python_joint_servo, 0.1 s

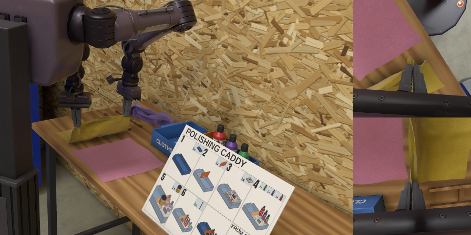R joints 97 34 -127 105 -56 3 10, 417 -155 107, -7 5 -100, 53 85 0, 2. L joints 94 -8 -122 118 -60 -16 -130, 238 -41 107, 8 -4 -100, -31 95 -6, 3. Torso joints 875. Base. Camera -1156 -914 846, 87 30 -39, 36 -93 8
right.servo_j([1.700, 0.599, -2.209, 1.827, -0.984, 0.051, 0.169])
right.gripper.move(0.002)
left.servo_j([1.643, -0.142, -2.123, 2.055, -1.039, -0.277, -2.262])
left.gripper.move(0.003)
torso.move(0.875)
base.move(0.000, 0.000, 0.000)

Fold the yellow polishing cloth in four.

right.servo_j([1.682, 0.560, -2.195, 1.787, -0.984, 0.061, 0.181])
right.gripper.move(0.001)
left.servo_j([1.651, -0.093, -2.149, 2.073, -1.012, -0.286, -2.305])
left.gripper.move(0.001)
base.move(0.000, 0.000, -0.001)
